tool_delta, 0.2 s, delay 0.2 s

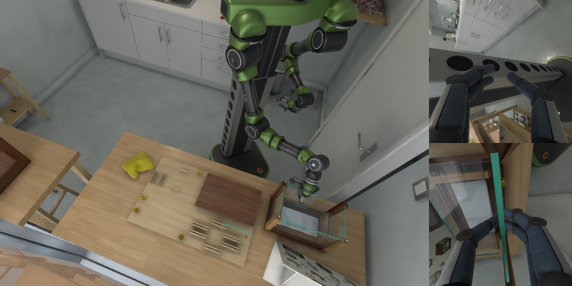R 498 1054 398, 9 100 2, 33 -5 94, 0, tips 0 -6 145, 12 8 146, -12 8 146. L 514 1089 1067, -48 51 72, 46 84 -29, 22, tips 0 20 145, 12 -18 146, -12 -19 147. Base. Camera 2038, 5 83 55, 100 -6 0

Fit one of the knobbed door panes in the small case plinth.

R510503500498504502500t500524487i500479489m500477487 L500500500500500500500t500501500i500500500m500501500 B500500500
